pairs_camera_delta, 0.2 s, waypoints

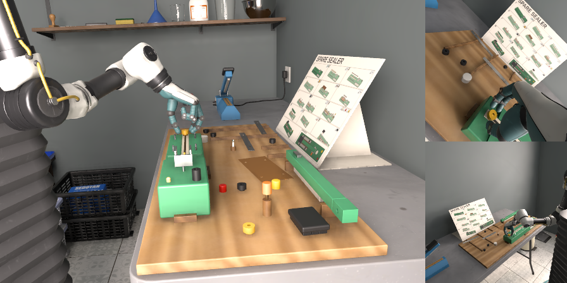R -77 -36 982, 4 96 26, 96 -11 24, 24, tips 16 27 124, 24 66 125, 6 66 125, -9 40 61, -21 39 55. Base. Camera 315, -5 -96 -27

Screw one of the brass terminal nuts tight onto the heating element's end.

position x=-1 y=+0 z=-1 rotation rx=-1.3 ry=-28.9 rz=-8.0 grip=-1 thumb thumb_x=-1 thumb_y=+1 thumb_z=+0 index index_x=+0 index_y=+0 index_z=+0 middle middle_x=+0 middle_y=+1 middle_z=+0 ring ring_x=-1 ring_y=+1 ring_z=+3 little little_x=+0 little_y=+0 little_z=+3 | base forward=+0 left=+0 turn_left=+0.0
